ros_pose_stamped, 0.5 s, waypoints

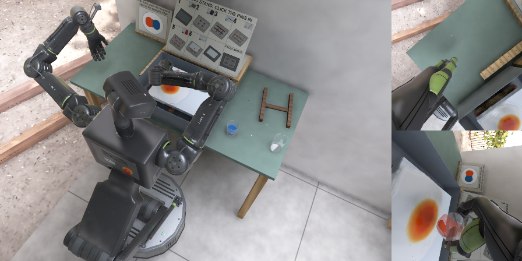R 449 45 961, 60 -38 -71, 53 85 0, 46, tips 16 9 125, 24 71 125, 7 70 125, -10 43 56, -22 42 51. L 388 343 1012, 9 -78 -61, -14 -62 77, 28, tips 56 -103 74, 27 -143 97, 4 -150 106, -17 -145 98, -40 -123 85. Base. Camera -415 -460 2002, 51 21 -84, 46 -89 6
right_pose: {position: {x: 0.4493, y: 0.0452, z: 0.9605}, orientation: {x: 0.257, y: 0.887, z: -0.106, w: 0.369}}
right_gripper: {position: 0.0461}
right_thumb: {thumb_x: 0.0159, thumb_y: 0.0094, thumb_z: 0.1246}
right_index: {index_x: 0.0243, index_y: 0.0713, index_z: 0.1255}
right_middle: {middle_x: 0.0069, middle_y: 0.0699, middle_z: 0.1248}
right_ring: {ring_x: -0.0101, ring_y: 0.0432, ring_z: 0.0556}
right_little: {little_x: -0.0220, little_y: 0.0415, little_z: 0.0508}
left_pose: {position: {x: 0.3885, y: 0.3426, z: 1.0120}, orientation: {x: 0.897, y: -0.045, z: 0.073, w: 0.433}}
left_gripper: {position: 0.0282}
left_thumb: {thumb_x: 0.0556, thumb_y: -0.1035, thumb_z: 0.0745}
left_index: {index_x: 0.0269, index_y: -0.1433, index_z: 0.0971}
left_middle: {middle_x: 0.0043, middle_y: -0.1500, middle_z: 0.1064}
left_ring: {ring_x: -0.0175, ring_y: -0.1446, ring_z: 0.0978}
left_little: {little_x: -0.0396, little_y: -0.1228, little_z: 0.0849}
base: {forward: 0.0000, left: 0.0000, turn_left: 0.000}

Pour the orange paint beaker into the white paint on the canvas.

right_pose: {position: {x: 0.4562, y: 0.0377, z: 0.9574}, orientation: {x: 0.322, y: 0.922, z: -0.073, w: 0.203}}
right_gripper: {position: 0.0314}
right_thumb: {thumb_x: 0.0156, thumb_y: 0.0294, thumb_z: 0.1226}
right_index: {index_x: 0.0227, index_y: 0.0627, index_z: 0.1233}
right_middle: {middle_x: 0.0059, middle_y: 0.0583, middle_z: 0.1204}
right_ring: {ring_x: -0.0102, ring_y: 0.0434, ring_z: 0.0555}
right_little: {little_x: -0.0215, little_y: 0.0415, little_z: 0.0507}
left_pose: {position: {x: 0.3880, y: 0.3419, z: 1.0124}, orientation: {x: 0.897, y: -0.045, z: 0.076, w: 0.433}}
left_gripper: {position: 0.0284}
left_thumb: {thumb_x: 0.0561, thumb_y: -0.1036, thumb_z: 0.0742}
left_index: {index_x: 0.0263, index_y: -0.1427, index_z: 0.0975}
left_middle: {middle_x: 0.0043, middle_y: -0.1533, middle_z: 0.1021}
left_ring: {ring_x: -0.0176, ring_y: -0.1442, ring_z: 0.0980}
left_little: {little_x: -0.0394, little_y: -0.1228, little_z: 0.0850}
base: {forward: 0.0000, left: 0.0001, turn_left: 0.000}
